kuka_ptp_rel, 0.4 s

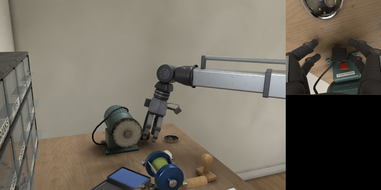R joints -43 171 207 11 -77 -120, 686 658 34, 4 29 -96, -95 31 6, 61, tips 19 -39 147, 18 38 146, -18 39 147, -18 -38 147. Torso joints 790. Camera -179 974 431, 92 -31 -25, -32 -95 0

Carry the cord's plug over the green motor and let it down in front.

PTP_REL {A1 3.45, A2 -24.5, A3 -24.9, A4 13.23, A5 9.30, A6 -8.84}
GRIP(74.2)
SET_thumb({thumb_x 0.0, thumb_y -1.3, thumb_z 0.0})
SET_index({index_x 0.0, index_y 1.5, index_z 0.0})
SET_middle({middle_x 0.0, middle_y 1.5, middle_z 0.0})
SET_ring({ring_x 0.0, ring_y -1.6, ring_z 0.0})
